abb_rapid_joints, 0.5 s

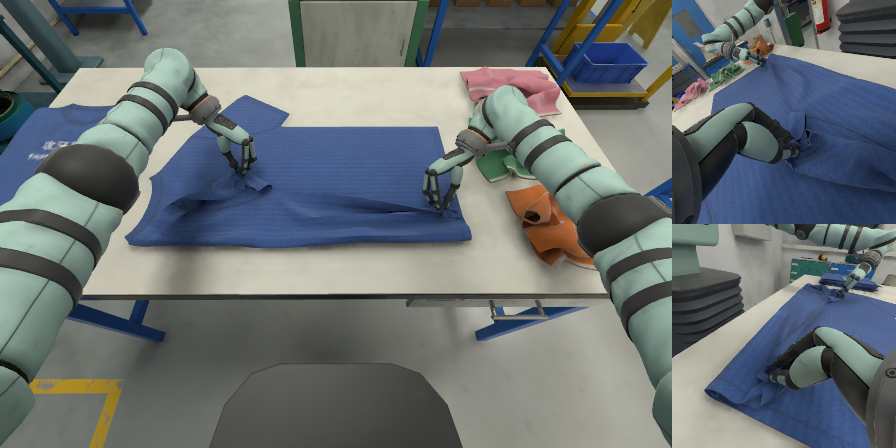R joints 64 40 -43 51 161 -134 -6, 492 -214 829, -65 0 -76, 0 100 0, 0, tips 13 29 105, 18 42 106, 3 42 105. L joints 77 29 -34 23 137 -129 -35, 581 207 836, -34 2 -94, 8 100 0, 0, tips 14 -31 105, 17 -43 106, 6 -43 105. Torso joints 198. Base. Head 0 49. Camera 165 -1 1302, 51 0 -86, 0 -100 0
T_ROB_R: MoveAbsJ [64.0,40.3,-43.2,50.6,160.8,-134.2,-5.8], vmax, fine, tool0;
T_ROB_R: g_MoveTo 0.0;
T_ROB_R: Set_thumb [12.7,29.4,105.1];
T_ROB_R: Set_index [17.7,42.3,105.5];
T_ROB_R: Set_middle [3.0,41.6,104.7];
T_ROB_L: MoveAbsJ [77.5,29.2,-34.4,23.1,137.2,-129.1,-35.3], vmax, fine, tool0;
T_ROB_L: g_MoveTo 0.0;
T_ROB_L: Set_thumb [13.6,-30.9,105.3];
T_ROB_L: Set_index [17.5,-43.2,105.6];
T_ROB_L: Set_middle [6.4,-42.8,105.4];
Set_torso [198.2];
Set_base [0.0,0.0,0.0];
Set_head [0.0,48.8];

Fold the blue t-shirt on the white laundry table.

T_ROB_R: MoveAbsJ [63.8,40.6,-43.1,51.5,160.6,-133.9,-5.6], vmax, fine, tool0;
T_ROB_R: Set_thumb [16.6,62.0,88.5];
T_ROB_R: Set_index [15.4,21.5,94.6];
T_ROB_R: Set_middle [4.2,32.5,99.6];
T_ROB_L: MoveAbsJ [76.4,30.1,-34.3,26.3,137.7,-129.1,-33.6], vmax, fine, tool0;
T_ROB_L: Set_thumb [17.1,-63.6,88.5];
T_ROB_L: Set_index [15.8,-22.7,94.5];
T_ROB_L: Set_middle [4.2,-32.7,99.6];
Set_base [0.0,-0.1,0.0];
